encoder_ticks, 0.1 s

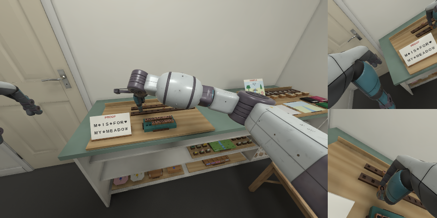R joints 119 32 -77 100 42 -87 74, 870 -44 906, 14 -1 -99, 98 -16 14, 6, tips 21 39 153, 24 74 155, 9 56 79. L joints 103 69 -36 126 73 -97 47, 636 333 1045, 0 0 -100, -100 0 0, 119, tips 22 14 152, 30 -130 154, 6 -130 154. Torso joints 281. Base. Head -16 31. Camera 264 -24 1253, 82 -23 -52, -27 -96 0
3397,2408,1168,3188,2521,1057,2891,6,21,39,153,24,74,155,9,56,79,3215,2836,1636,3486,2874,949,2581,119,22,14,152,30,-130,154,6,-130,154,281,0,0,2048,1871,2404

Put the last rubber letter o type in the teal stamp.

3387,2459,1170,3294,2522,1017,2928,0,22,48,151,25,65,152,9,56,78,3218,2834,1636,3485,2874,946,2580,119,22,14,152,30,-130,154,6,-130,154,280,0,0,2048,1872,2404
